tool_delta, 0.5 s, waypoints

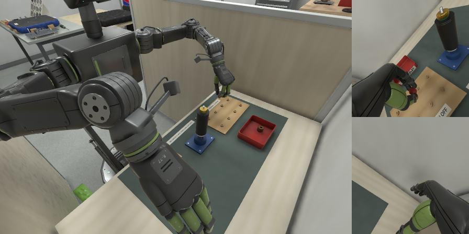R -1 334 132, 0 100 0, 77 0 -64, 96, tips 15 -12 123, 21 106 124, 4 106 125, -13 107 122, -28 104 102. L 202 499 694, 0 100 0, -51 0 86, 10, tips 15 -31 124, 24 -55 125, 7 -57 125, -10 -41 56, -22 -41 51. Base. Camera 645, -2 68 73, 100 3 0

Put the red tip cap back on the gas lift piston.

R499500501500500500500 L578457426500500500490t501489497i499505498m499505498r499499500l500500500 B500500500
